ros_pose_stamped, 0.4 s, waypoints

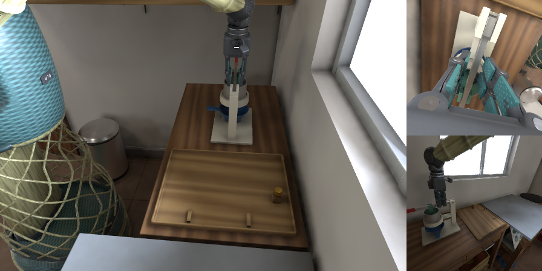R 814 88 220, 0 1 -100, -100 1 0, 26. Base. Camera 812 -774 655, -10 78 -62, 99 11 -2
pose: {position: {x: 0.8139, y: 0.0884, z: 0.2199}, orientation: {x: -0.705, y: 0.709, z: 0.005, w: 0.004}}
gripper: {position: 0.0260}
base: {forward: 0.0000, left: 0.0000, turn_left: 0.000}

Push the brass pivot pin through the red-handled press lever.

pose: {position: {x: 0.8151, y: 0.0846, z: 0.2602}, orientation: {x: -0.759, y: 0.651, z: 0.006, w: 0.003}}
gripper: {position: 0.0290}
